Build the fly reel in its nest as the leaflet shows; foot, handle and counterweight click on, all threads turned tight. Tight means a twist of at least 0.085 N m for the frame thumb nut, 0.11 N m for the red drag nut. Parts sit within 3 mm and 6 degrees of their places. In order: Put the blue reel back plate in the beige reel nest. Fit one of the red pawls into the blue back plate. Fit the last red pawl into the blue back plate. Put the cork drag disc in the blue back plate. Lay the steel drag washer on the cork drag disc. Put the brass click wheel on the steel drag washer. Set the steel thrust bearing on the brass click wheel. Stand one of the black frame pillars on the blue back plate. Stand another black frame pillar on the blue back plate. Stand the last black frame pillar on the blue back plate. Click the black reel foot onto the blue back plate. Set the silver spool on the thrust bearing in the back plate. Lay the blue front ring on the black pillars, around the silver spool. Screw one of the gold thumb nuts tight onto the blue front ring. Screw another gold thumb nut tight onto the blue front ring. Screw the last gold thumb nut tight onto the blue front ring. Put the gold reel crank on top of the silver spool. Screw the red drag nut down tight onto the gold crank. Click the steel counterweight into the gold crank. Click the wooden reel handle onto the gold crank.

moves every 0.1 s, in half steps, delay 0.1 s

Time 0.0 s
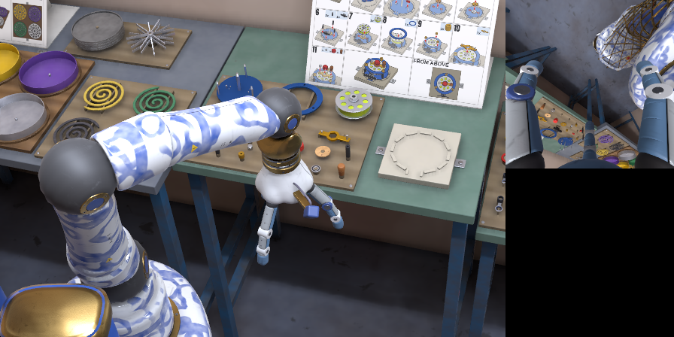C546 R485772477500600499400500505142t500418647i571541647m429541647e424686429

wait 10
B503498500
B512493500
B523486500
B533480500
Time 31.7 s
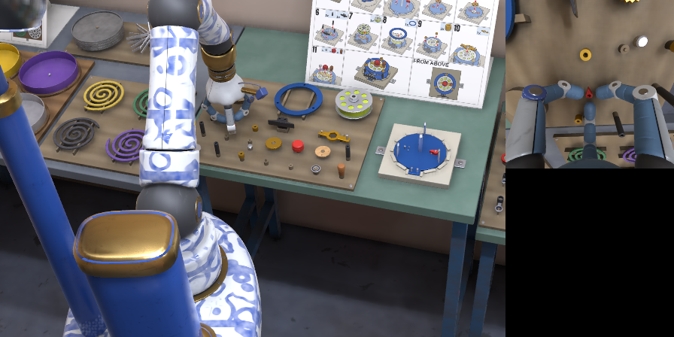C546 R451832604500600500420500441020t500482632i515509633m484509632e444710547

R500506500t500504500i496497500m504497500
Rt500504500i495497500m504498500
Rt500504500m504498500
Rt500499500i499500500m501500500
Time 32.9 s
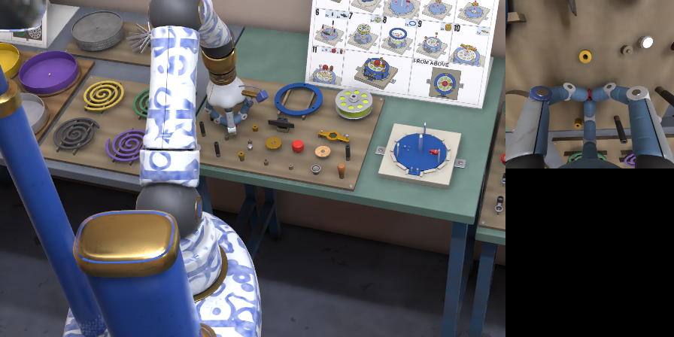C546 R451833604500600500419500441006t500488632i510506632m490505632e444711548

R508484497
R525470492
R541458485500502500500
R566444477500504500500e521468466
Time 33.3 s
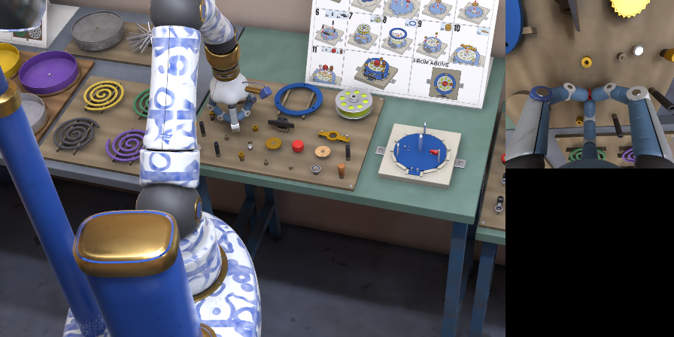C546 R455829603500600500419500441006t500489632i510506632m490505632e445709546

R583442471500504500500e525468462
R593450468500504500500
R597464468498504500500
R599478468498506500500
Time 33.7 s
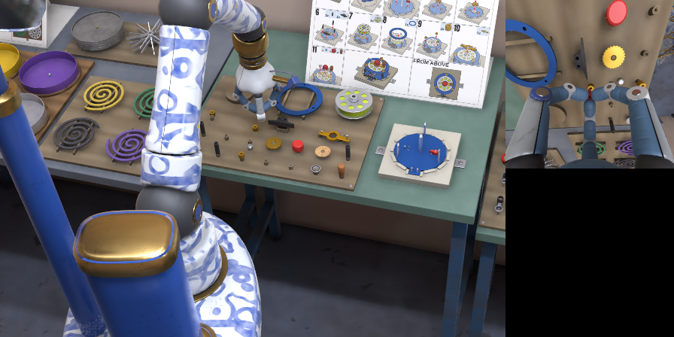C546 R472818597500600501418500443006t500489632i510506632m490505632e451703538

R599488466
R597496466500504500500
R599498466500506498500
R599500468
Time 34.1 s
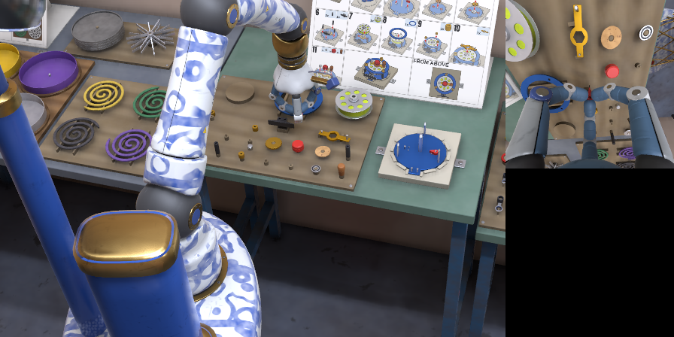C546 R492816590499600500416500446006t500489632i510506632m490505632e460702534

R599500468500504498500t500503498i496497497m503498498
R599500466500504500500
R597500466500506500500
R599500466e555524485
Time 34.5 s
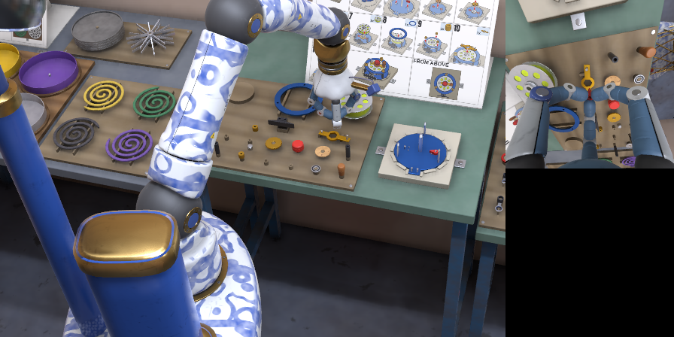C546 R510816585500600500414500448006t500489632i510505632m490505632e470705532

R599500466498504498500e562526475
R599500466500506498500e562528475
R593502468500506498500e560532475
R583510473e554536480
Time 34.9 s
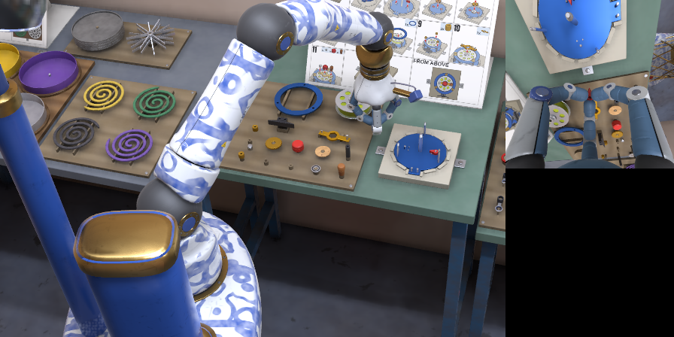C546 R534816577500600500412500452006t500489632i510505632m490505632e482711528

R568520478500504500500e548536484
R545534486e539534489
R527542490e529530494
R510536497
